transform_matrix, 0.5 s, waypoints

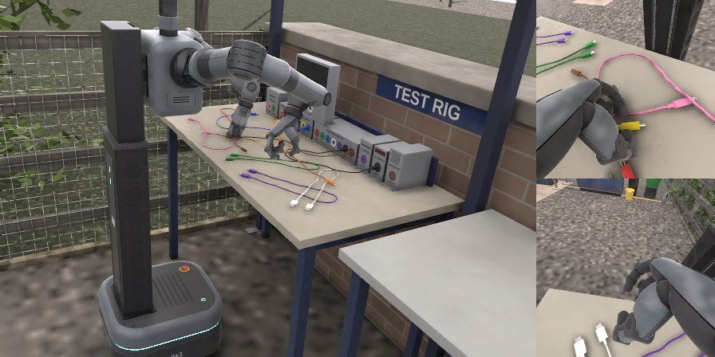R 279 -439 991, 4 -47 -88, -97 18 -14, 18, tips 17 22 108, 26 70 109, 6 44 75, -13 40 67. L 373 185 843, -22 32 -92, 46 87 20, 11, tips 17 -27 108, 26 -66 109, 6 -44 75, -13 -40 67. Base. Camera -473 -1673 1568, 45 79 -41, 88 -47 7
right matrix: -0.228 -0.973 0.037 0.279 -0.864 0.185 -0.469 -0.439 0.450 -0.139 -0.882 0.991; gripper: 0.018; thumb: 0.017 0.022 0.108; index: 0.026 0.070 0.109; middle: 0.006 0.044 0.075; ring: -0.013 0.040 0.067
left matrix: -0.862 0.459 -0.216 0.373 0.380 0.866 0.325 0.185 0.337 0.198 -0.921 0.843; gripper: 0.011; thumb: 0.017 -0.027 0.108; index: 0.026 -0.066 0.109; middle: 0.006 -0.044 0.075; ring: -0.013 -0.040 0.067
base: 0.000 0.000 0.000

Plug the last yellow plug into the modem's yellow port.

right matrix: -0.228 -0.973 0.037 0.280 -0.864 0.185 -0.469 -0.439 0.450 -0.139 -0.882 0.991
left matrix: -0.863 0.457 -0.215 0.374 0.377 0.866 0.328 0.186 0.336 0.202 -0.920 0.835; gripper: 0.005; thumb: 0.017 -0.028 0.108; index: 0.025 -0.057 0.109; middle: 0.006 -0.043 0.075
